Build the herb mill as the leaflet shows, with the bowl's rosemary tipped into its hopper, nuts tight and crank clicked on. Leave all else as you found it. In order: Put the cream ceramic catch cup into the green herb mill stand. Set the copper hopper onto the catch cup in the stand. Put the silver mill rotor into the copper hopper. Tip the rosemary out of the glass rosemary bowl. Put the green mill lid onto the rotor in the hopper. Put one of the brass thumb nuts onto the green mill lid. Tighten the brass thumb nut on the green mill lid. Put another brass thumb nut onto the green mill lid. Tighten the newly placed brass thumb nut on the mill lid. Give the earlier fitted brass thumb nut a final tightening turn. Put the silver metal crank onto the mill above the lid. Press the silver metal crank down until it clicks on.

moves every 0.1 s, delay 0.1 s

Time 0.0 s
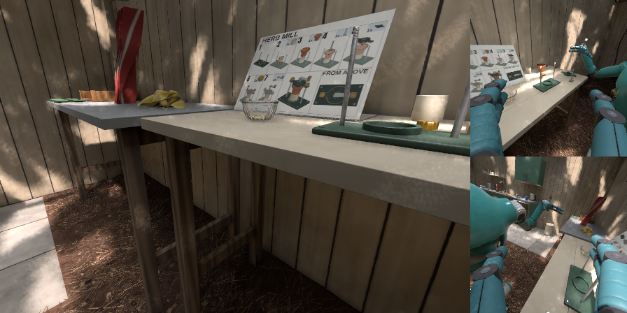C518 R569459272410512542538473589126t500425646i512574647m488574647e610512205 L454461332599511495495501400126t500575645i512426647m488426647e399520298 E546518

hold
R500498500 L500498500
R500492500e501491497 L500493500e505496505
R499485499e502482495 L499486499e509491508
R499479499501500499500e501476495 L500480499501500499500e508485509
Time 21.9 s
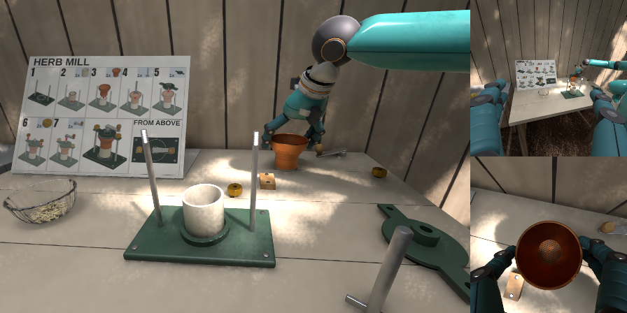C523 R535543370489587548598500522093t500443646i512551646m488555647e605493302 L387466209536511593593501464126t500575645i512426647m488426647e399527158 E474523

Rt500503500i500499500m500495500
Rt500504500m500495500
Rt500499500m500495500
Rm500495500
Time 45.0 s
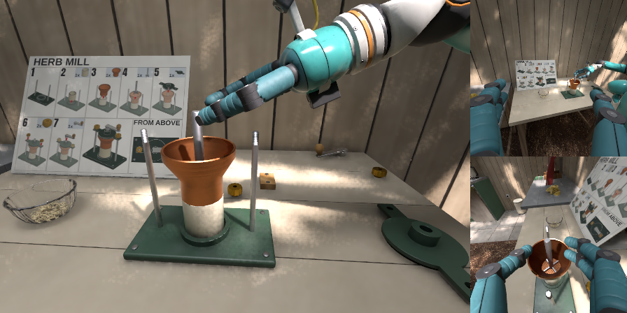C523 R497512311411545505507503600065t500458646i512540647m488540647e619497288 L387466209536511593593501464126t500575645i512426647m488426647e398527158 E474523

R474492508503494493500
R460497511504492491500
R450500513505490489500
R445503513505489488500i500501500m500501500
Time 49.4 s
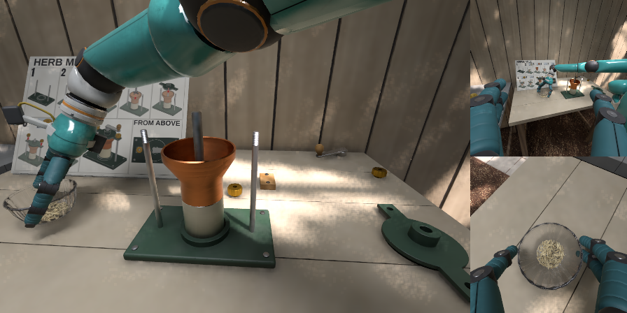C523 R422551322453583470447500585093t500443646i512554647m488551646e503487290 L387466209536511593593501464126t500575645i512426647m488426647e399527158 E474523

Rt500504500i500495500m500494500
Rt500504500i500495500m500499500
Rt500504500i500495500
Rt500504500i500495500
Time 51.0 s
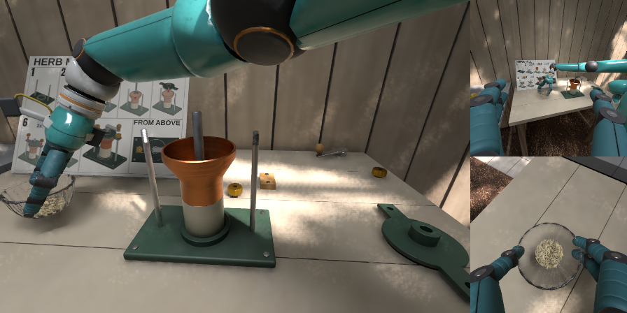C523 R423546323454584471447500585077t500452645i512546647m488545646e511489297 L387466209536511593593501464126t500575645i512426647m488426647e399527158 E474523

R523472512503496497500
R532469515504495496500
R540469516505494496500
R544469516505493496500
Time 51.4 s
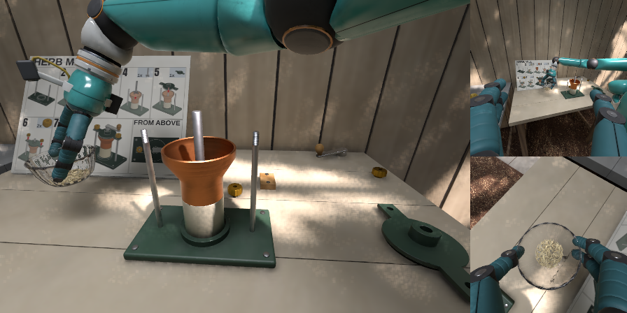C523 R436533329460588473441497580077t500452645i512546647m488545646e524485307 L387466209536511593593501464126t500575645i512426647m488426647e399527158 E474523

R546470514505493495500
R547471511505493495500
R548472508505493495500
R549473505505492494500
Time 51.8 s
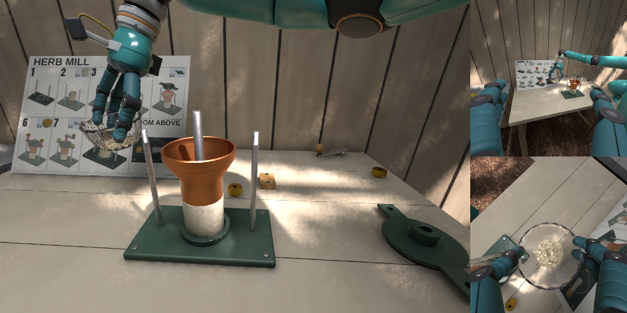C523 R457520334469592478433495574077t500452645i512546647m488545646e540480314 L387466209536511593593501464126t500575645i512426647m488426647e399527158 E474523

R549473502505492494500e535482509
R549473500505493494500
R550474497504493494500
R550477494504493493500
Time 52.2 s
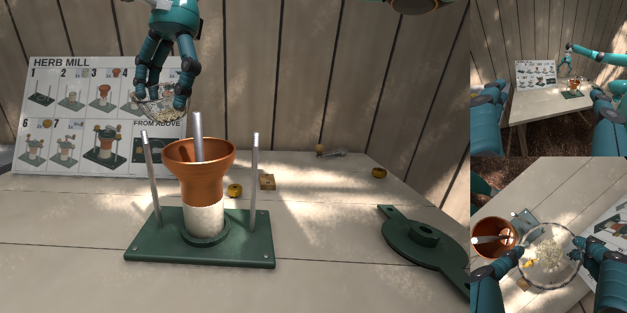C523 R479509334479596482425496566077t500452645i512546647m488545646e557474317 L387466209536511593593501464126t500575645i512426647m488426647e399528158 E474523

R548478492504494494500
R546481489503494494500e538478498
R538489489502495495500e533479497
R527496490502496496500
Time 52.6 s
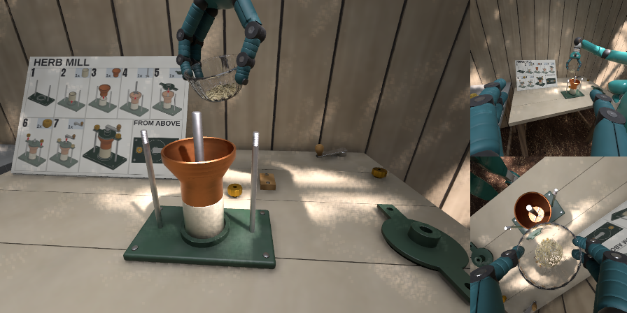C523 R498501330488598487419498559077t500452645i512546647m488545646e573466317 L387466209536511593593501464126t500575645i512426647m488426647e399528158 E474523

R516505493501497497500
R506510497
R501511500
hold
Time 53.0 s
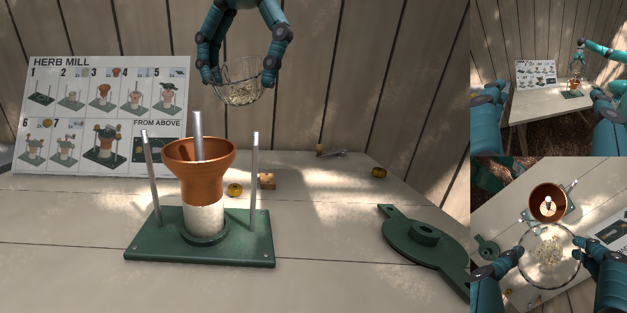C523 R503505328491599488418500557077t500452645i512546647m488545646e577467316 L387466209536511593593501464126t500575645i512426647m488426647e399527158 E474523

hold
hold
R498500498505500496500
R497500496509500493500e492488501
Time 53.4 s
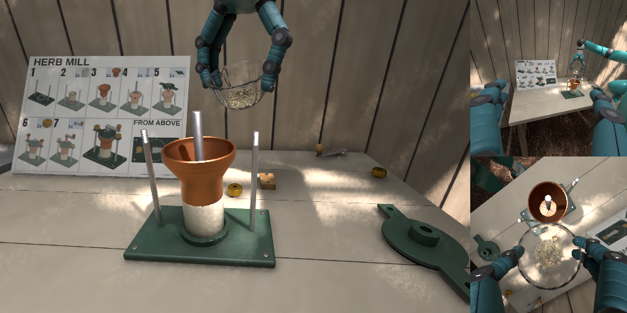C523 R502505328494599490418500557077t500452645i512546647m488545646e576467316 L387466209536511593593501464126t500575645i512426647m488426647e398527158 E474523

R496500495512500492500e491482500
R497500495514500491500e488483500
R496500494516500490500e483480500
R495502493517500488500e478474499
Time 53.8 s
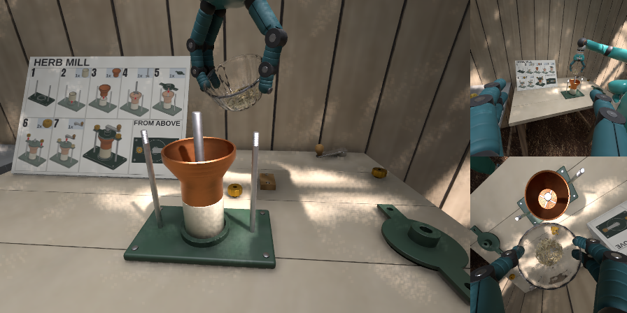C523 R501506326507599511418500557077t500452645i512546647m488545646e570459316 L387466209536511593593501464126t500575645i512426647m488426647e398527158 E474523

R495502492518500487500e474471497
R495503492519500487500e470471495
R495504492519500488500e466473493
R495505492519500488500e462475490
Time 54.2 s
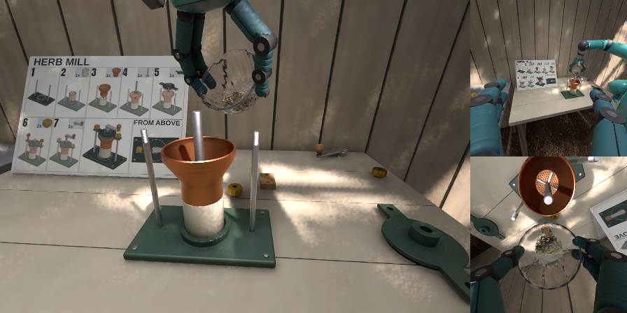C523 R499507323526589538418500557077t500452645i512546647m488545646e557447314 L387466209536511593593501464126t500575645i512426647m488426647e398527158 E474523

R495505491519500487500e457476487
R494505491519500487500e452477483
R494506491518500487500e450481479
R494504491519500488500e448484474
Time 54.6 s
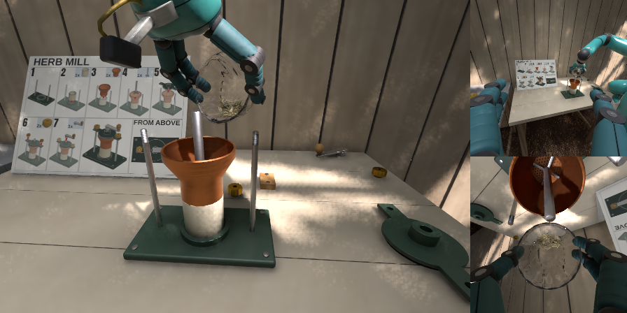C523 R497509320541568561417500556077t500452645i512546647m488545646e537437307 L387466209536511593593501464126t500575645i512426647m488426647e399527158 E474523

R494504491519500488500e447489470
R494505491518500487500e446495467
R494503491518500487500e448499463
R495503490518500488500e450505460
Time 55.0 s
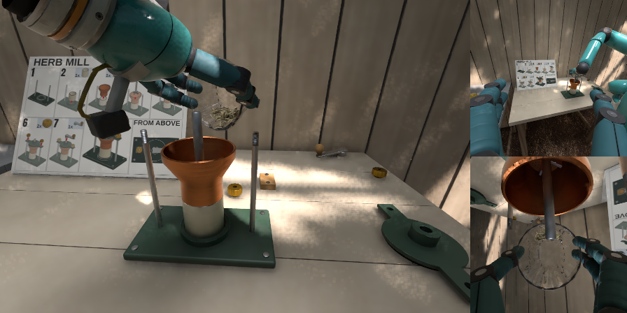C523 R495510317552539576417500556077t500452645i512546647m488545646e513434293 L387466209536511593593501464126t500575645i512426647m488426647e399527158 E474523

R495502491518500489500e454508457
R495504492516500489500e460513459
R496503494513500491500e469513465
R497503496509500494500e478511473
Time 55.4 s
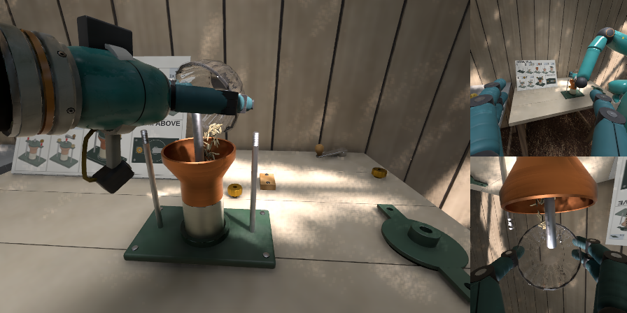C523 R493511314556511582417499556077t500452645i512546647m488545646e496439276 L387466209536511593593501464126t500575645i512426647m488426647e399527158 E474523

R498501498504500497500e489505485
hold
hold
hold
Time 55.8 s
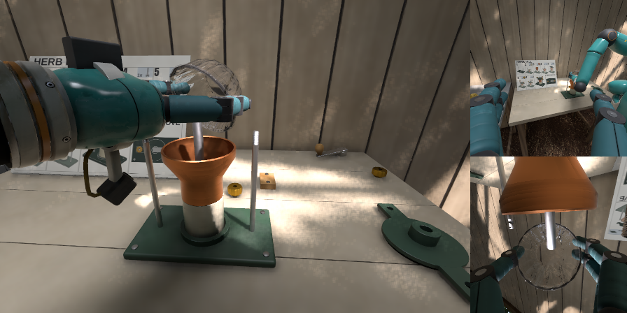C523 R492510313556506583417500556077t500452645i512546647m488545646e493440272 L387466209536511593593501464126t500575645i512426647m488426647e398527158 E474523

R500500500
hold
hold
R502499502496500503500
R503498504491500506500
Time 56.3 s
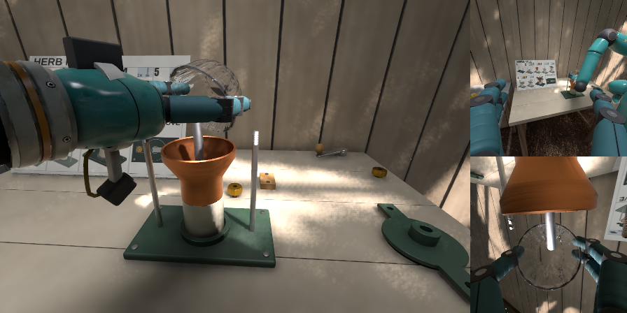C523 R493510313556509583417500556077t500452645i512546647m488545646e494439273 L387466209536511593593501464126t500575645i512426647m488426647e398527158 E474523

R505496507486501510500
R506496508482501512500
R507495510479500514500
R507495511476500516500
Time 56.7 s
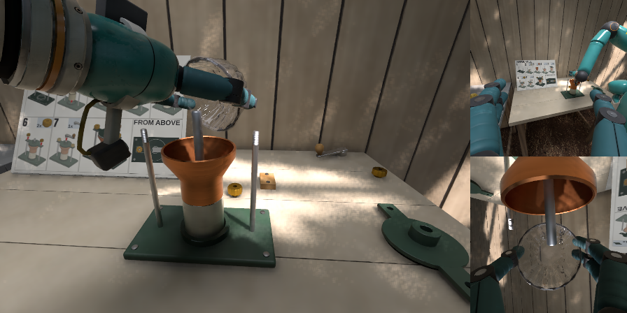C523 R495509317552539576418500557077t500452645i512546647m488545646e508427282 L387466209536511593593501464126t500575645i512426647m488426647e398527158 E474523

R507494512475500517500e558473529
R508493512476500517500e562479527
R508493511476500516500e563487525
R508494510475500516500e562497524
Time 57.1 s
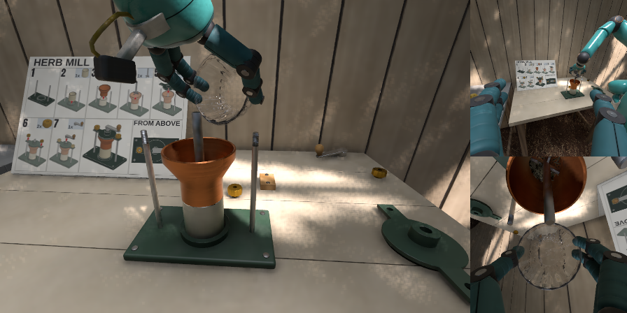C523 R498508321537575554418500557077t500452645i512546647m488545646e535418294 L387466209536511593593501464126t500575645i512426647m488426647e399528158 E474523

R506493511476500517500e561503521
R506494511476500517500e559509518
R507495510476500516500
R506493510477500516500
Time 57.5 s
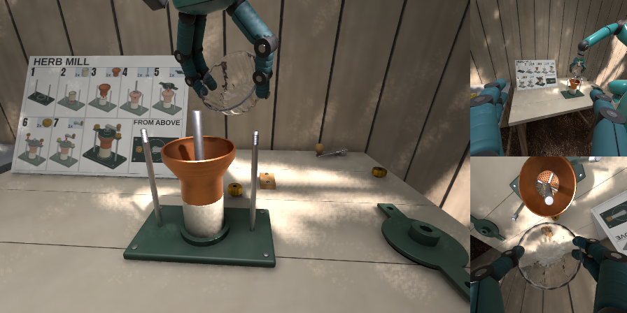C523 R500506325515596523418499557077t500452645i512546647m488545646e560421302 L387466209536511593593501464126t500575645i512426647m488426647e399528158 E474523

R506499508478500514500
R504499507482500512500
R503499506485500511500
R502500506488500509500
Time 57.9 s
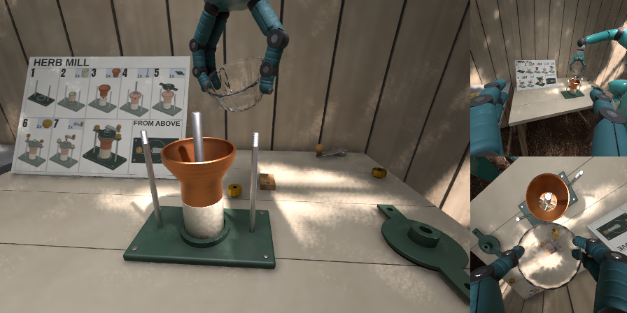C523 R502505327496600494418500557077t500452645i512546647m488545646e573430306 L387466209536511593593501464126t500575645i512426647m488426647e399528158 E474523

R493503507492501506500
R481508508496503504500e485507506
R468514509497505504500e473509508
R458517510497506505500e466515510
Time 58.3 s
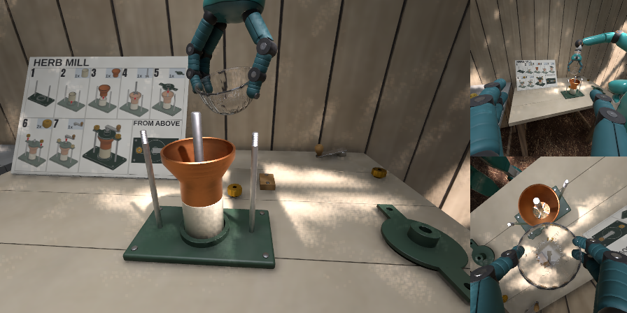C523 R494509331487598485420499560077t500452645i512546647m488545646e568434309 L387466209536511593593501464126t500575645i512426647m488426647e399527158 E474523

R452520509496507506500e461520510
R450522507496507506500e460523508
R447523504495508506500e459525505
R448524500495508506500e460527503
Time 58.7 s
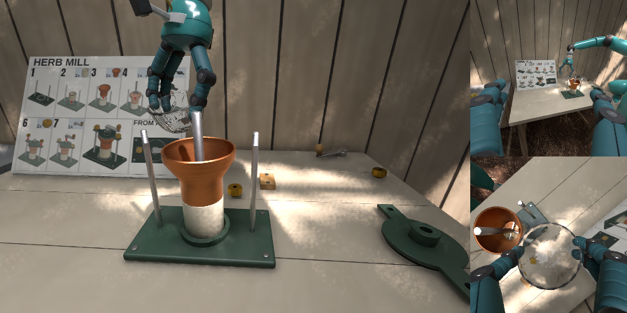C523 R472518334477595480427497569077t500452645i512546647m488545646e550444313 L387466209536511593593501464126t500575645i512426647m488426647e398527158 E474523

R448523496495508507500e463528500
R449524493495508507500e463529497
R450526490494508506500e463530494
R450526487494507506500e463531491
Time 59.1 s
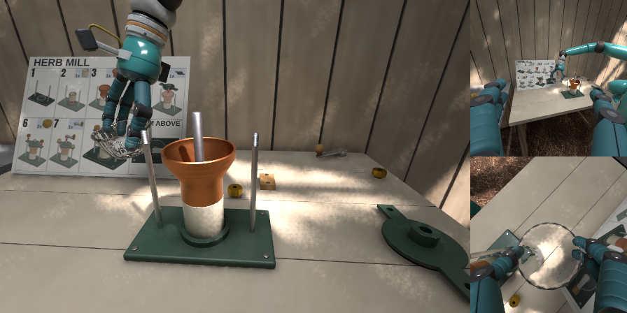C523 R450529331466591475436497577077t500452645i512546647m488545646e533457312 L387466209536511593593501464126t500575645i512426647m488426647e399527158 E474523

R451527484495507506500
R453526482495507506500
R461527481495506505500
R470526483496505504500
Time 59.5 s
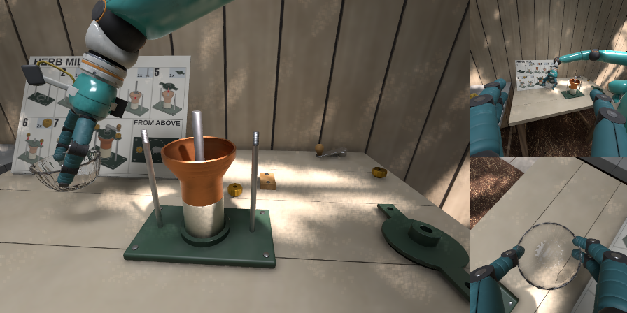C523 R430541324457585471444500583077t500452645i512546647m488545646e518472305 L387466209536511593593501464126t500575645i512426647m488426647e399527158 E474523

R482522489497503503500
R492519495499502501500
R497516499500501501500
R499513500
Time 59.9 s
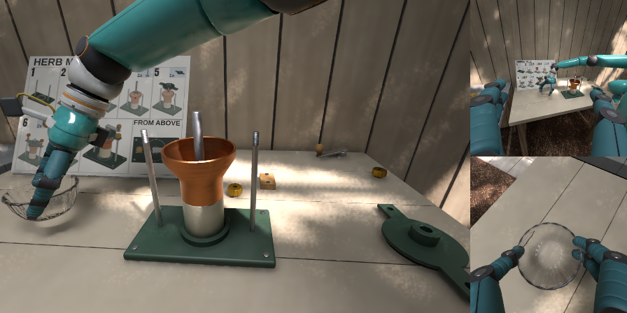C523 R424550320454584471447500585077t500452645i512546647m488545646e514480301 L387466209536511593593501464126t500575645i512426647m488426647e398527158 E474523

R500508500
hold
hold
hold
Rt500512500i500488499m500489499
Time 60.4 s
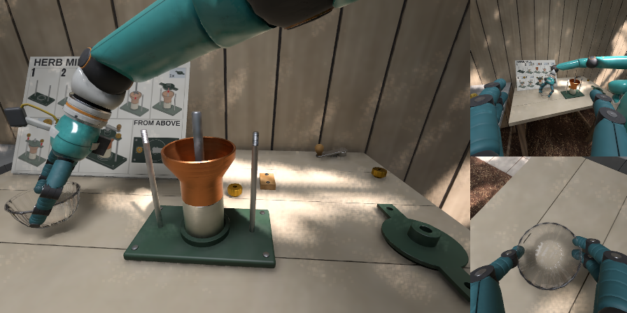C523 R424551320453583471447500585077t500452645i512546647m488545646e513481301 L387466209536511593593501464126t500575645i512426647m488426647e399527158 E474523

Rt500504500i500496500m500496500
Rt500499500i500501500m500501500
Rt500498500i500502500m500502500
Rt500497500i500503500m500503500
Rt500496500i500504500m500504500
Rt500487500i500512500m500513500
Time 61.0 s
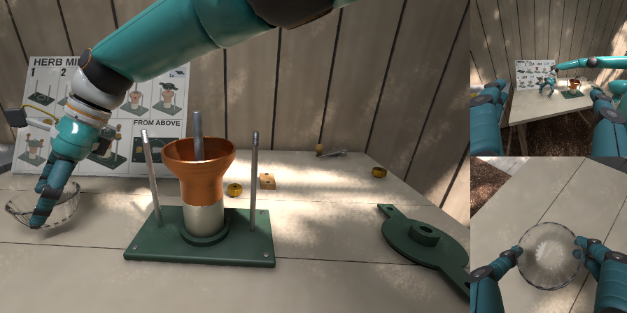C523 R424552320453583471447500585083t500449645i512549647m488548646e513481301 L387466209536511593593501464126t500575645i512426647m488426647e399527158 E474523

Rm500513500
Rt500492500i500509500m500510500
Rt500498500
hold
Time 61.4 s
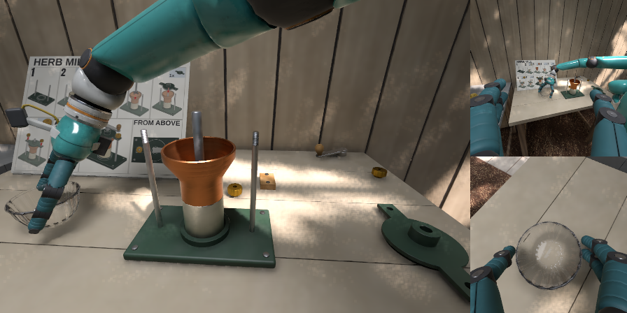C523 R424552321453583471447500585106t500438645i512561647m488561647e513481301 L387466209536511593593501464126t500575645i512426647m488426647e399527158 E474523

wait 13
R500499500
R500493500
R500487500
R500482500
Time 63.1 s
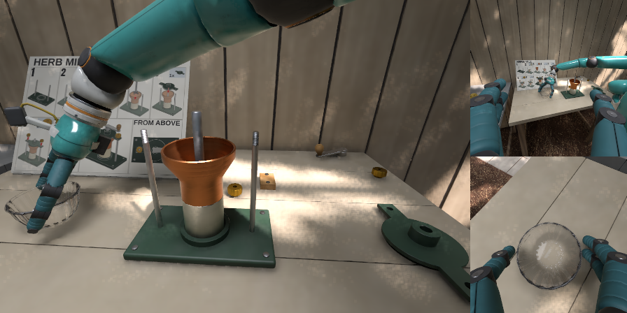C523 R424549321453583471447500585106t500438645i512561647m488561647e514479302 L387466209536511593593501464126t500575645i512426647m488426647e399527158 E474523

R500481499
R500484500
R500490500
R500495500
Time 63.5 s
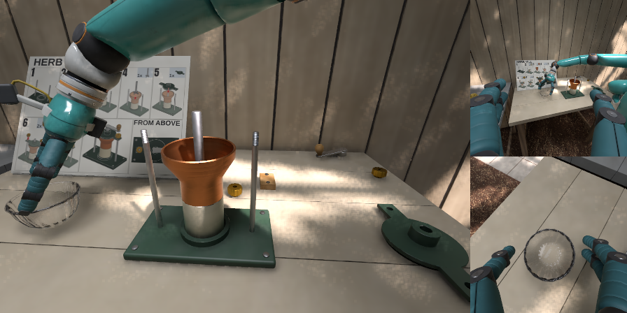C523 R424542320453583471447500585106t500438645i512561647m488561647e516475303 L387466209536511593593501464126t500575645i512426647m488426647e398527158 E474523

hold
hold
R504494504501499499500t500507500i500496500m500496500
R510488509502498499500t500515500i500489500m500488500
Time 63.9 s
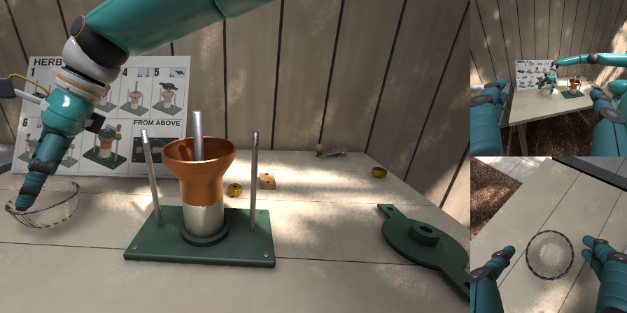C523 R425541320454584471447500585106t500438645i512561647m488561647e516474304 L387466209536511593593501464126t500575645i512426647m488426647e399527158 E474523

R521487518503496499500i500489500m500488500
R533490526504494499500t500508500i500489500m500488500
R542492531505493498500t500503500i500488500m500488500e528489515
R548494531505492498500t500502500i500488500m500488500e531488515
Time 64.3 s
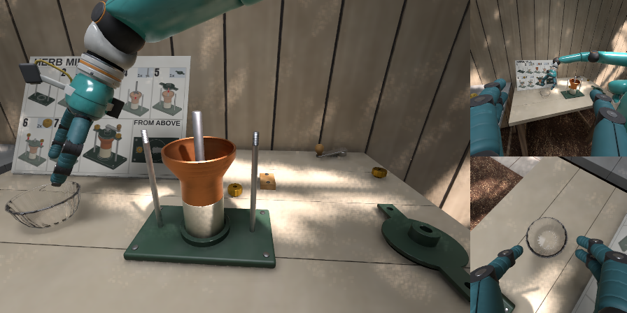C523 R436536330457586472441496581080t500451645i512549647m488548647e526469309 L387466209536511593593501464126t500575645i512426647m488426647e399527158 E474523

R551494528505491498500t500504500i500488500m500488500e534488514
R553495526506491497500t500507500i500489500m500490500e537489513
R555497522506491497500t500509500i500495500m500495500e539489511
R555497518505491497500t500509500i500495500m500496500e540488509
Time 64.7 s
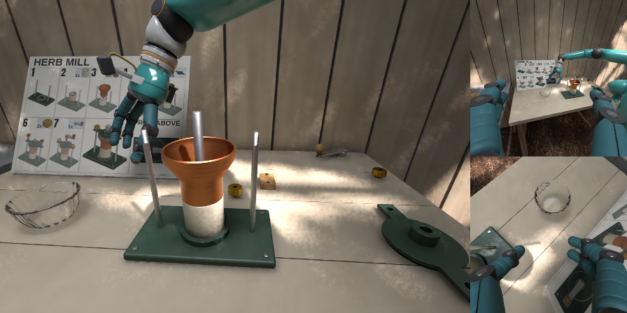C523 R459534342463590475431492572062t500456646i512535647m488535647e542464315 L387466209536511593593501464126t500575645i512426647m488426647e399527158 E474523

R557496515505490497500t500503500m500497500e542487506
R558498510505490497500t500514498i500486498m500487498e543488504
R559497507506490497500t500505500i500499500m500499500e546487501
R559499502505489497500t500513498i500492498m500492498e545488498
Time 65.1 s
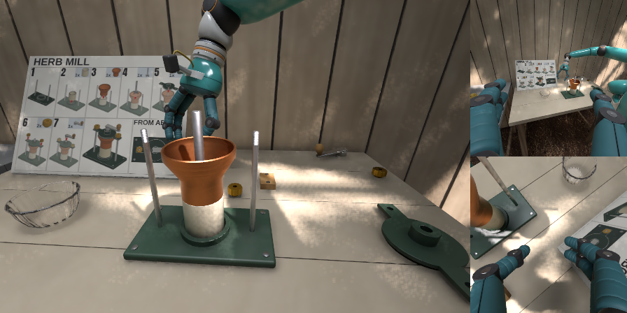C523 R484533347470593478421489560044t500466645i512528646m488528646e562459317 L387466209536511593593501464126t500575645i512426647m488426647e399527158 E474523

R559499497505489496500t500498501i500505501m500505501
R558498494505489496500
R557500489504489496500t500495501
R556501485504489496500i500503500e544489485
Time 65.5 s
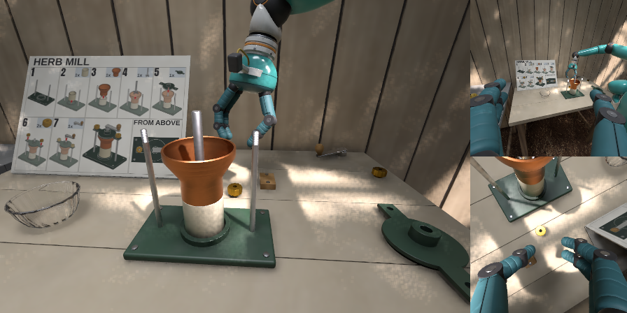C523 R510532346479596481411489545045t500468645i512530647m488530647e582454313 L387466209536511593593501464126t500575645i512426647m488426647e398527158 E474523

R556500481504490496500e543488482
R554500477503490496500m500501500e544490478
R553501472503489496500e543491475
R550502469503490496500
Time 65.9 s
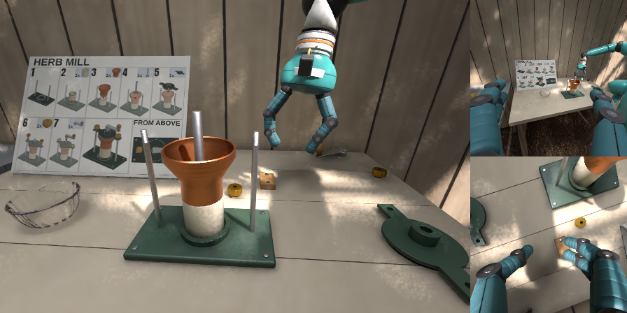C523 R534533336487598484405492530048t500467646i512532647m488531647e602449303 L387466209536511593593501464126t500575645i512426647m488426647e399527158 E474523

R549502466502490496500
R547503464502490496500
R543505462502491497500
R539506461501492497500
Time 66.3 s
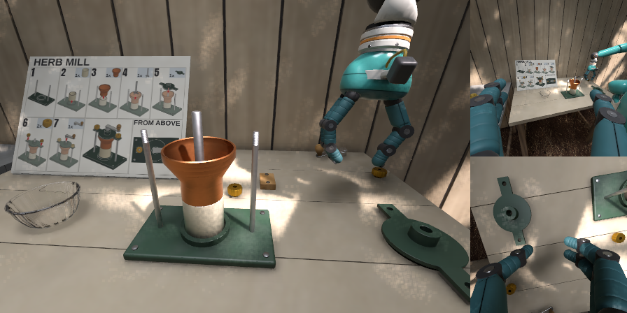C523 R556534321494599488401496515048t500467646i512532647m488532647e619448288 L387466209536511593593501464126t500575645i512426647m488426647e399527158 E474523

R531507466501493497500
R522509473501494497500
R512512484500496498500
R505513493
